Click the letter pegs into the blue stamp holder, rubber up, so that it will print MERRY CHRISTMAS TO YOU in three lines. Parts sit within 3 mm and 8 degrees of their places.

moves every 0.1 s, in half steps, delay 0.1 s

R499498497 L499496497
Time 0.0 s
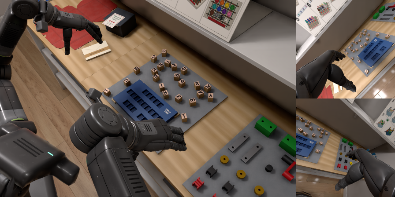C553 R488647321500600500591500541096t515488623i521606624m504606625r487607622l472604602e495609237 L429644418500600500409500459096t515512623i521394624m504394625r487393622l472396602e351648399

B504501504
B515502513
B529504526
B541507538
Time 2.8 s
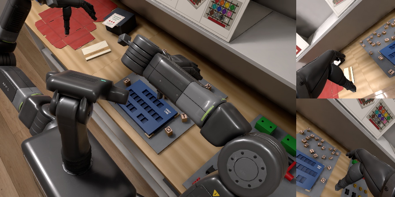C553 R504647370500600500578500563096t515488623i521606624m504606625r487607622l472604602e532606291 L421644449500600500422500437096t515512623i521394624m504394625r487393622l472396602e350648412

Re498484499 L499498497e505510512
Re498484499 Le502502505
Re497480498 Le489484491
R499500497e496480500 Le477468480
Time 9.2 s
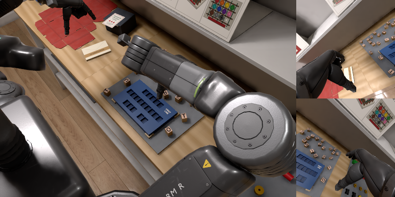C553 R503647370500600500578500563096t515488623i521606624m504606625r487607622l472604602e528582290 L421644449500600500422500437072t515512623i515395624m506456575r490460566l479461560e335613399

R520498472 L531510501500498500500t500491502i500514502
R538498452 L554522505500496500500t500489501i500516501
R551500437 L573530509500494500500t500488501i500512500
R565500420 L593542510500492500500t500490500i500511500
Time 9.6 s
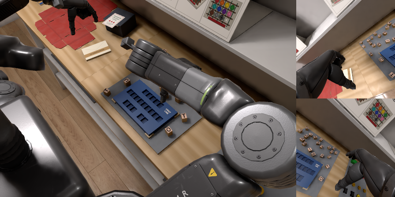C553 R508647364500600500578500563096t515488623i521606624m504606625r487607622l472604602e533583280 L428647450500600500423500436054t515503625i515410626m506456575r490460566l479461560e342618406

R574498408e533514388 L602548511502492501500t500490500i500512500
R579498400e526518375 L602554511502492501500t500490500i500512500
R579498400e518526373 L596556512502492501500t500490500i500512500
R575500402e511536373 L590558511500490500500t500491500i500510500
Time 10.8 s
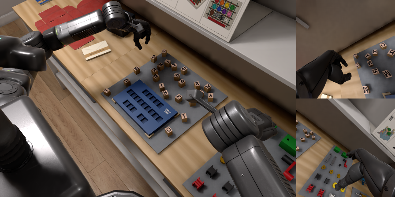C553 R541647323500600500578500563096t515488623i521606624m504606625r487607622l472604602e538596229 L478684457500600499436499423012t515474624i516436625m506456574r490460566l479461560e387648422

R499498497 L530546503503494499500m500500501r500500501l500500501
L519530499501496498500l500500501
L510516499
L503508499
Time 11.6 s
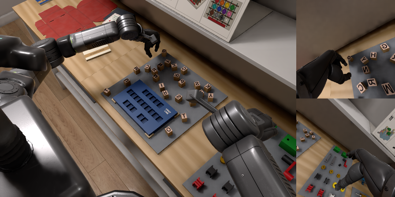C553 R541647323500600500578500563096t515488623i521606624m504606625r487607622l472604602e537596229 L484694458500600500439500421014t515474624i515433625m506456574r490460566l478460559e392652421

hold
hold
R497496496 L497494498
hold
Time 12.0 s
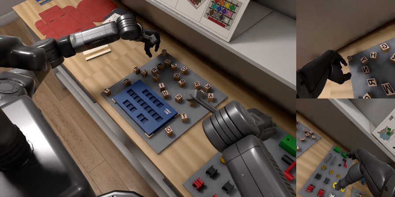C553 R541647323500600500578500563096t515488623i521606624m504606625r487607622l472604602e537596229 L484694458500600500439500421014t515474624i515433625m506456574r490460566l478460559e392652421

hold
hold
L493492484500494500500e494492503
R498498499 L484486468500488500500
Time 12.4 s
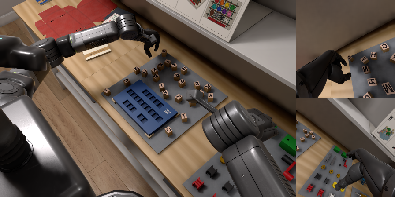C553 R541647323500600500578500563096t515488623i521606624m504606625r487607622l472604602e537596229 L484693457500600500440500420014t515474624i515433625m506456574r490460566l478460559e391651421

L471484445502480501500
L464488429502474501500
L462496424500472500500
L466502429500474500500
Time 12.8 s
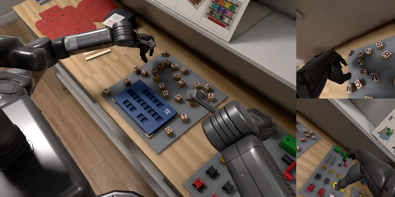C553 R541647323500600500578500563096t515488623i521606624m504606625r487607622l472604602e537596229 L477691444501600501453501412014t515474624i515433625m506456574r490460566l478460559e386651420

L475508447499482502500
L484512468499488502500
L492510486
L497508494
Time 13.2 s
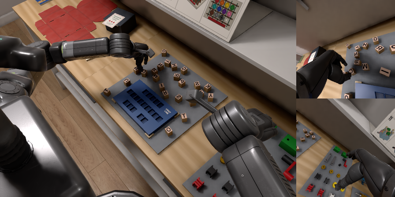C553 R541647323500600500578500563096t515488623i521606624m504606625r487607622l472604602e537596229 L474693437500600501462501407014t515474624i515433625m506456574r490460566l478460559e385653420

hold
hold
hold
L501512498
L501526498
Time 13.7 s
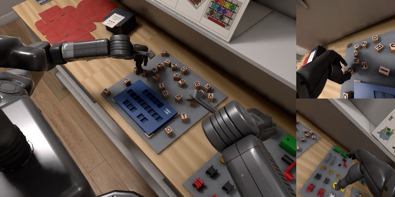C553 R541647323500600500578500563096t515488623i521606624m504606625r487607622l472604602e537596229 L474694437500600500462500407014t515474624i515433625m506456574r490460566l478460559e385654419

L501530498
L500522500t500497500i500501500
L498512499t500495500i500503500
hold
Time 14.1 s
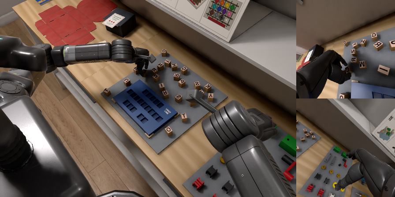C553 R541647323500600500578500563096t515488623i521606624m504606625r487607622l472604602e537596229 L474700437500600500462500407013t515473624i515433625m506456574r490460566l478460559e385656419

L499498497t500496500i500503500
Lt500501500i500504500
Lt500497499i500503499r500500499
Lt501493498i501506498m500500497r500500497l501500498
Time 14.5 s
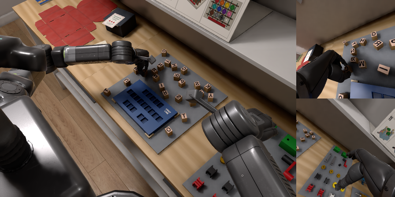C553 R541647323500600500578500563096t515488623i521606624m504606625r487607622l472604602e537596229 L474700437500600500462500407009t515471625i515436625m506457574r490460566l478460559e385656418

Lt501490497i501506498
L500494500m500500497r500500497l501500497
L500476500m500500497r500500497
L499458497t500493498i501507498m500500497r500500497l501500498
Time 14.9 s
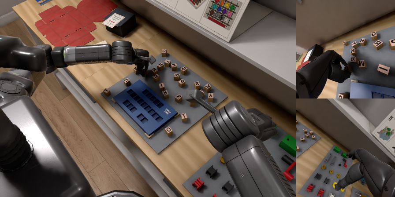C553 R541647323500600500578500563096t515488623i521606624m504606625r487607622l472604602e537596229 L474699437500600500462500407007t516468624i516436625m506456571r490460563l479460557e385656419

L500450491500502500500m500500497r500500497l500500498e504478509
L503454479500506500500m500500497r500500497l500500498
L510462453500512500500
L517472425499518502500m500500497r500499497l500499498
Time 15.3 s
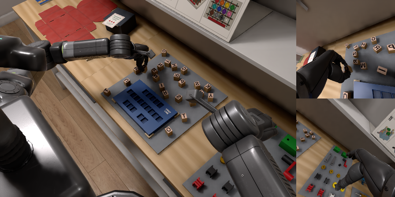C553 R541647323500600500578500563096t515488623i521606624m504606625r487607622l472604602e537596229 L475690434500600501460501408007t515469624i516436625m506456567r490460559l479460554e386652420

L523480396499524502500
L526488379500528500500m500500497l500499498
L529494370500530500500
L529498370498532499500m500499498r500499499l500499499e559522489
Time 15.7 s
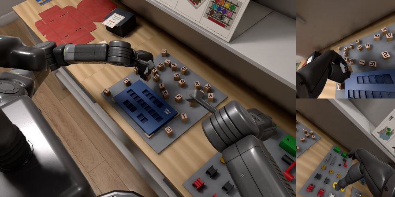C553 R541647323500600500578500563096t515488623i521606624m504606625r487607622l472604602e537596229 L480687413500600501445500417007t515469624i516436625m506456564r490459557l478459552e395656419

L528500376498530499500e562520487
L525504381500530500500
L523506394500526500500r499498499
R498498499 L517506416499520502500
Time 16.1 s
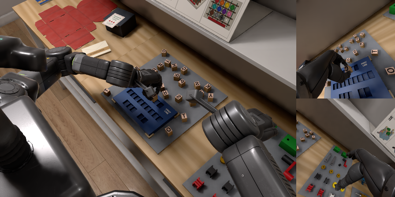C553 R541647323500600500578500563096t515488623i521606624m504606625r487607622l472604602e537596229 L486688388500600501428501430008t515469624i516436625m506455563r490459556l478458551e407661415

L512502442497514501500
L505500466498508499500
L502502485
L498506495
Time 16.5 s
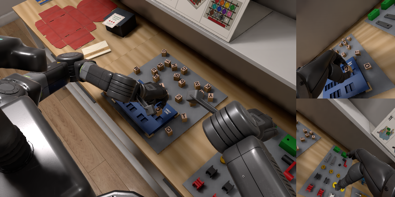C553 R541647323500600500578500563096t515488623i521606624m504606625r487607622l472604602e537596229 L488689377500600500423500437008t515469624i516436625m506455563r490457556l478458551e413664413

L498506499
L497504501
hold
hold
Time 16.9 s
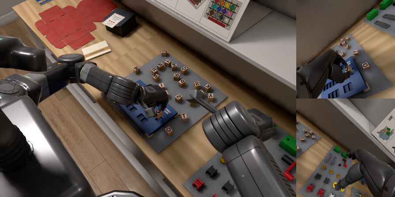C553 R541647323500600500578500563096t515488623i521606624m504606625r487607622l472604602e537596229 L488690377500600500423500437008t515469624i516436625m506455563r490457556l478458551e412664413

L500498500
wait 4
L497500501
Lt502493499
hold
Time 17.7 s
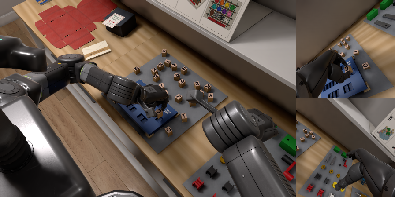C553 R541647323500600500578500563096t515488623i521606624m504606625r487607622l472604602e537596229 L488690377500600500423500437008t515469624i516436625m506455563r490457556l478458551e412664413

hold
L496510500505498496500
L494522499508498493500
L493526496506498494500
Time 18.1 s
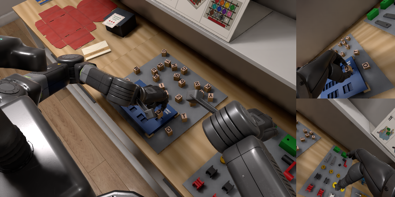C553 R541647323500600500578500563096t515488623i521606624m504606625r487607622l472604602e537596229 L488692377502600503423503436008t516469624i516436625m506455563r490457556l478458551e411665412

L497522498
L497514501
L499510502
hold
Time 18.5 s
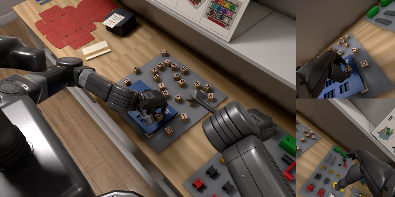C553 R541647323500600500578500563096t515488623i521606624m504606625r487607622l472604602e537596229 L488696377503600503424505436008t516469624i516436625m506455563r490457556l478458551e409667412

Lt500493498
hold
hold
L497500501502498501500t500483494i502515495m500500501r500500501
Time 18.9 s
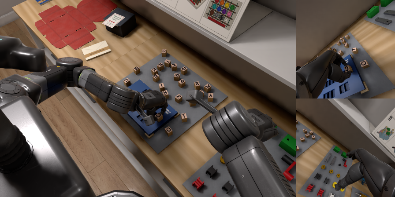C553 R541647323500600500578500563096t515488623i521606624m504606625r487607622l472604602e537596229 L488696377503600503424505436008t516469624i516436625m506455563r490457556l478458551e409667411

Lt502471488i504527489m500500502l501501501
L499502502500498500500t503464482i506534483m500500501l501500500
Lt504465483e498494503
L498506499m500500499r500500499
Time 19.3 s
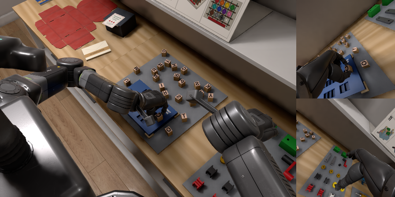C553 R541647323500600500578500563096t515488623i521606624m504606625r487607622l472604602e537596229 L487696377503600504424505435006t515467623i517437625m506455564r490457557l479458552e410667411

L497510501l500500499
L496514503m500500499
L496518503
L496518503
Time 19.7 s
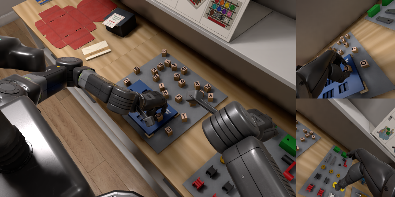C553 R541647323500600500578500563096t515488623i521606624m504606625r487607622l472604602e537596229 L487698377504600504424505435006t515467623i517437625m506455563r490457556l478458551e409667411

L496516503
hold
L496510503
hold
Lt506466483r500499500
hold
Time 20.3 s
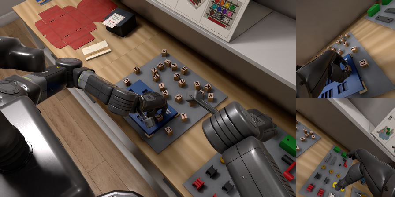C553 R541647323500600500578500563096t515488623i521606624m504606625r487607622l472604602e537596229 L487699377504600504424505435006t515467623i517437625m506455563r490457556l478458551e409667411

hold
L497504501t503482494i502518494
L497500501t499500500i500501500r500501500
L497498501t500501500i500499500
Lt500501500i500499500
Lt500501500i500499500
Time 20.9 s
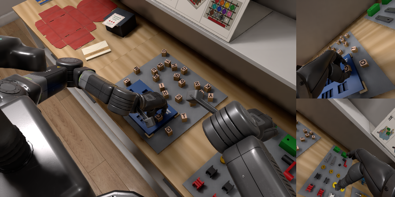C553 R541647323500600500578500563096t515488623i521606624m504606625r487607622l472604602e537596229 L487698377503600504424505435009t515469624i516434625m506455563r490458556l478458551e409667411

L500496500t500501500
L500480500
L502462501500502500500t500503500i499501500m500501508r500502507l501502506
L513462501500510500500t500500501i499500500m500501511r500502510l501502509
L530474499499522502500t501496499i500504499m500501509r500501508l501502507
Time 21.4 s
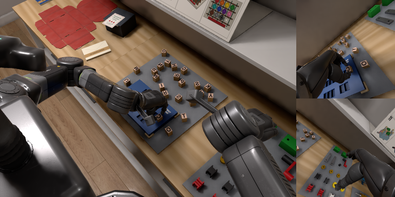C553 R541647323500600500578500563096t515488623i521606624m504606625r487607622l472604602e537596229 L488694377503600504424505436011t515471624i516434625m506456567r490459559l479460554e411665412

L556484502498540503500t501490498i501509498m500500501r500500501l500500501
L577488502498554503500t500502500i499500500m500500502r500500501l500500501
L583494503496556503500i499497501e528468511
L577500502496552503500
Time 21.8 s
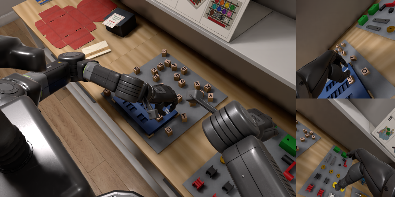C553 R541647323500600500578500563096t515488623i521606624m504606625r487607622l472604602e537596229 L500691377501600502408502460004t515467623i516438624m506457573r490460564l479461558e416660414

L555506503497540501500r500500501
L532510500498526499500
L512512500
L503508499500504500500
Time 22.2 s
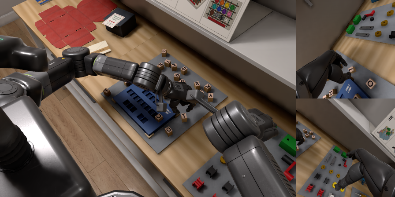C553 R541647323500600500578500563096t515488623i521606624m504606625r487607622l472604602e537596229 L511693378500600501401500484011t515472624i515434625m506457574r490460566l479461559e419658414

hold
hold
hold
L497514501498500499500
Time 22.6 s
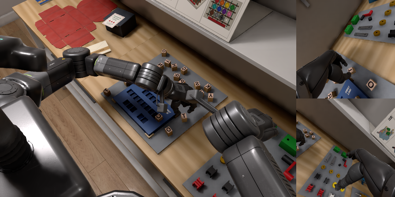C553 R541647323500600500578500563096t515488623i521606624m504606625r487607622l472604602e537596229 L511694378499600501401500485011t515472624i515434625m506457574r490460566l479461559e419659414

L496526500
L496530500
L497522501t500497500i500502500
L497512501t500495500i500505500
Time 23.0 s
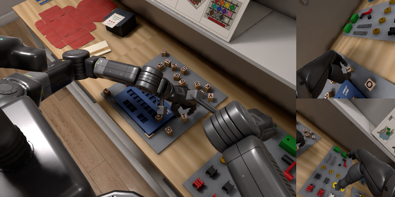C553 R541647323500600500578500563096t515488623i521606624m504606625r487607622l472604602e537596229 L511699378500600500401500485011t515472624i515434625m506457574r490460566l479461559e418661413

Lt500495500
Lt500496500i500505500
Lt500499500i500502500
Lt501495498i501506498m500500498r500500499l500500499
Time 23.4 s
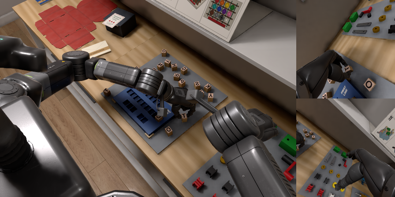C553 R541647323500600500578500563096t515488623i521606624m504606625r487607622l472604602e537596229 L511700378500600500401500485006t515468625i515438626m506457574r490460566l479461559e418661413

L498496499t501492497i502509497m500500497r500500497l500500497
L498478499i501508497m500500497l501500497
L497458501t501490498i501508498m500500497r500500497
L491448504501506498500m500500497r500500497l501499498
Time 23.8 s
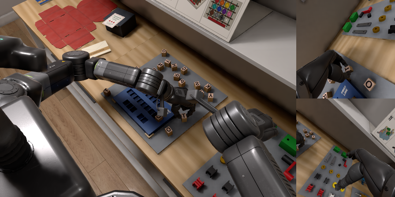C553 R541647323500600500578500563096t515488623i521606624m504606625r487607622l472604602e537596229 L511697378500600500401500485005t515468624i516439625m506457572r490460563l479461557e418660413

L481454510501514498500m500500497l500500498
L458464522500530500500m500500497r500500497l500500498
L433472534499548502500i501509497m500500497r500500497l500500498
L409480548500566500500
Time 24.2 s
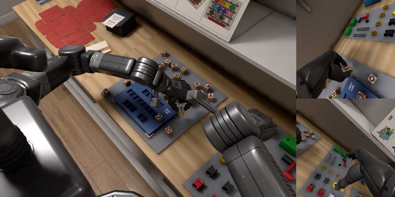C553 R541647323500600500578500563096t515488623i521606624m504606625r487607622l472604602e537596229 L505689381500600500400500499004t515467624i515439626m507456568r490460560l479461554e409654418

L395488556498576499500t500492497m500500497r500499497l500499498
L389498560498580499500
L395502556498578499500m500500497l500499498
L409502548498568499500
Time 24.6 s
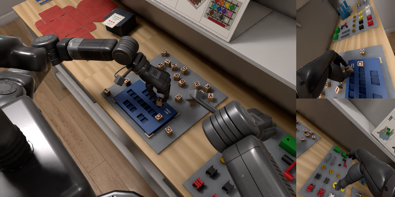C553 R541647323500600500578500563096t515488623i521606624m504606625r487607622l472604602e537596229 L484688392500600501413500549005t515468624i515439625m507456565r491459557l479460552e387647422

L426504539499556502500t501491498m500499498r499499499l500499499
L450504525499538502500
L469502515499524502500
L484504507499512502500r500498499
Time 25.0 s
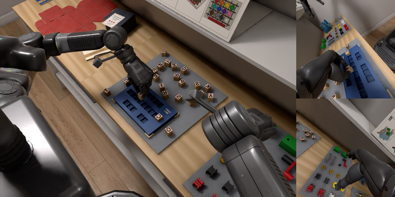C553 R541647323500600500578500563096t515488623i521606624m504606625r487607622l472604602e537596229 L471689399501600500434500575005t515468624i515439625m507455563r490458556l478458551e381645422

L494506503
L498508499
hold
hold
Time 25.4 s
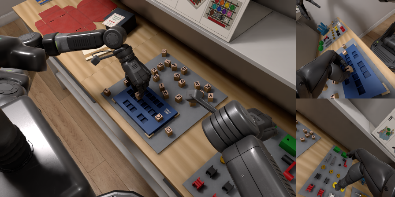C553 R541647323500600500578500563096t515488623i521606624m504606625r487607622l472604602e537596229 L470690399500600500437500578005t515468624i515439625m507455563r490457555l478458551e381646422

hold
L498512499500498500500
L500524500500494500500e497500498
L500528500
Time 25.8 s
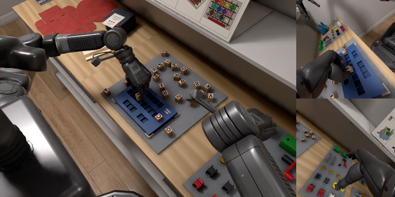C553 R541647323500600500578500563096t515488623i521606624m504606625r487607622l472604602e537596229 L470693399500600500436500577005t515468624i515439625m507455563r490457555l478458551e380646421

L500522500
L498516499
L498510499
hold
